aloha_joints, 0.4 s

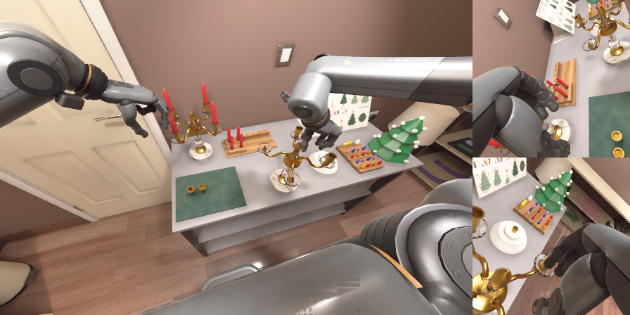R joints 97 102 -95 125 -104 104 -53, 405 -362 312, -1 -1 -100, 3 -100 1, 41, tips 16 18 124, 26 76 125, 6 75 125, -13 40 67. L joints 64 75 -40 125 100 -67 4, 509 102 410, 2 -1 -100, -48 88 -1, 39, tips 17 -19 124, 26 -75 125, 6 -75 125, -13 -40 67. Torso joints 714. Base. Head -16 50. Camera 124 -21 684, 62 -18 -77, -27 -96 0
[1.113, 1.317, -0.691, 2.179, 1.739, -1.172, 0.067, 0.41, 0.017, -0.019, 0.124, 0.026, -0.075, 0.125, 0.006, -0.075, 0.125, -0.013, -0.040, 0.067, 1.687, 1.777, -1.655, 2.186, -1.822, 1.808, -0.930, 0.43, 0.016, 0.018, 0.124, 0.026, 0.076, 0.125, 0.006, 0.075, 0.125, -0.013, 0.040, 0.067, 0.714, 0.000, 0.000, 0.000, -0.276, 0.873]

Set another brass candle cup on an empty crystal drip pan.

[1.114, 1.316, -0.690, 2.178, 1.742, -1.173, 0.066, 0.41, 0.017, -0.019, 0.124, 0.026, -0.075, 0.125, 0.006, -0.075, 0.125, -0.013, -0.041, 0.067, 1.757, 1.489, -1.658, 2.189, -1.774, 1.796, -0.843, 0.43, 0.016, 0.018, 0.124, 0.026, 0.076, 0.125, 0.006, 0.075, 0.125, -0.013, 0.040, 0.067, 0.713, 0.000, 0.000, 0.000, -0.278, 0.873]
